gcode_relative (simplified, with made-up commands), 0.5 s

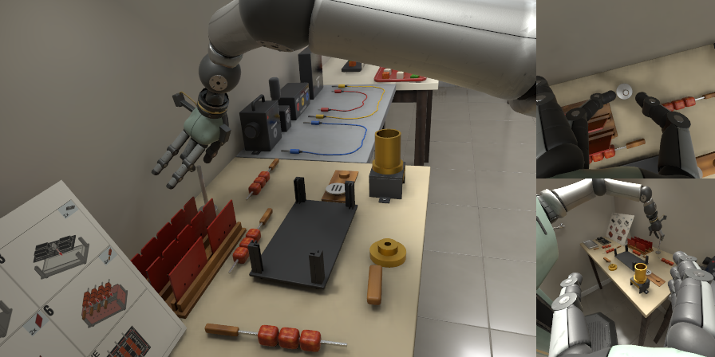R 365 -245 314, 22 96 -16, 97 -22 2, 126, tips 0 -75 145, 23 74 147, 0 74 147, -23 74 147. L 762 290 138, 48 4 -88, 8 -100 0, 28, tips 0 24 145, 23 -103 129, 0 -22 146, -23 -103 129. Base. Camera 28 764 515, 66 -60 -46, -71 -69 -12

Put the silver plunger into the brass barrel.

T2 G91 G1 X5.6 Y0.7 Z-21.1 A0.0 B0.0 C0.0 S28.2
